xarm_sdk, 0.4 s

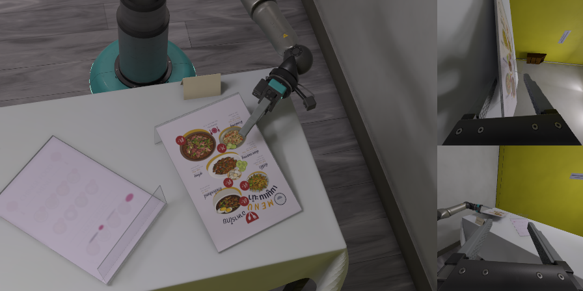R 368 -115 271, 27 96 -7, 96 -27 6, 80. L 350 516 56, 97 -5 -22, 22 13 97, 60. Camera 1038 741 1196, -48 -19 -86, -52 85 10
right.set_servo_cartesian([368.0, -114.8, 270.9, 140.5, -84.8, 113.8])
right.set_gripper_position(850)
left.set_servo_cartesian([350.2, 516.2, 56.2, 102.8, 8.2, 88.9])
left.set_gripper_position(637)

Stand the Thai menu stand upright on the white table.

left.set_servo_cartesian([360.2, 518.7, 54.0, 100.1, 11.3, 72.4])
